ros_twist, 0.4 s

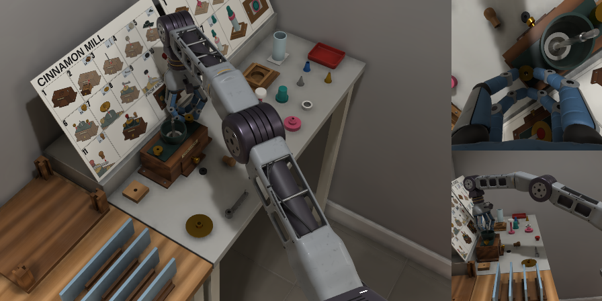R 942 -327 91, -16 12 -98, 60 80 0, 19, tips 18 -18 146, 18 17 146, -18 6 141, -18 -6 141. Camera 251 534 1194, 36 -55 -75, -83 -55 1

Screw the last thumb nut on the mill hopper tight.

twist: {linear: {x: -0.033, y: -0.015, z: -0.002}, angular: {x: 0.01, y: 0.02, z: -1.96}}
gripper: {position: 0.004}
thumb: {thumb_x: -0.001, thumb_y: -0.005, thumb_z: 0.003}
index: {index_x: 0.000, index_y: 0.010, index_z: 0.007}
middle: {middle_x: 0.000, middle_y: 0.009, middle_z: 0.007}
ring: {ring_x: 0.000, ring_y: -0.009, ring_z: 0.007}
